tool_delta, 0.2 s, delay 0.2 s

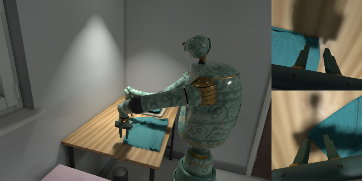R -47 654 1388, 2 100 0, 98 -2 -20, 33. L -71 656 1034, -1 100 0, -94 0 35, 33. Base. Camera 704, 0 30 95, 100 -2 0

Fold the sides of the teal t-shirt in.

R502489519501500517500 L495498512500500500500
